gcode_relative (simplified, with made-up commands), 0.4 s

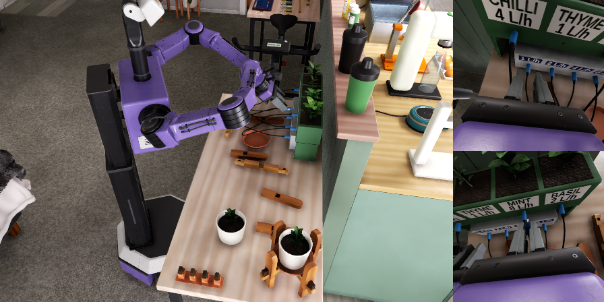R 604 -119 160, 64 -30 -71, -43 -90 0, 11. L 661 38 92, 66 -31 -68, -43 -90 0, 24. Base. Camera 49 -1292 1086, 18 71 -68, 97 -26 -1

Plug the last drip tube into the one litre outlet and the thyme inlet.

T1 G91 G1 X14.3 Y35.1 Z0.6 A0.0 B0.0 C0.0 S0.0
T2 G91 G1 X-6.0 Y52.6 Z62.9 A0.0 B0.0 C0.0 S42.3
